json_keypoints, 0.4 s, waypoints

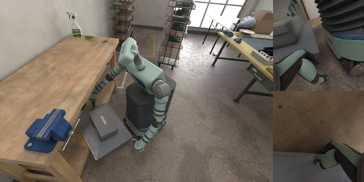R 517 -410 270, 52 61 -60, -38 -46 -80, 0, tips 10 35 103, 17 46 103, 3 48 104. L 315 196 193, -40 -4 -92, -22 97 5, 40, tips 13 -13 104, 17 -63 105, 4 -69 105. Camera 770 634 1490, -50 -55 -67, -78 62 7
{"right": {"points": [454.6, -482.8, 341.2, 521.2, -405.1, 277.8, 513.6, -414.3, 261.8], "thumb": [10.0, 34.6, 103.4], "index": [16.9, 46.1, 103.5], "middle": [3.1, 47.9, 103.9]}, "left": {"points": [362.8, 201.4, 303.2, 308.9, 225.6, 194.5, 321.9, 167.1, 191.6], "thumb": [12.9, -13.3, 104.4], "index": [17.5, -63.1, 105.1], "middle": [3.6, -68.7, 105.0]}}

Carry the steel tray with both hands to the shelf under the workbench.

{"right": {"points": [454.5, -484.4, 340.8, 521.0, -408.0, 275.6, 513.2, -417.3, 259.8], "thumb": [26.9, 68.6, 80.4], "index": [16.9, 26.8, 93.2], "middle": [4.2, 34.9, 95.8]}, "left": {"points": [329.3, 156.0, 291.5, 282.5, 183.9, 181.9, 283.0, 135.9, 180.0], "thumb": [12.9, -18.3, 104.4], "index": [17.5, -57.7, 105.0], "middle": [3.6, -60.7, 105.0]}}
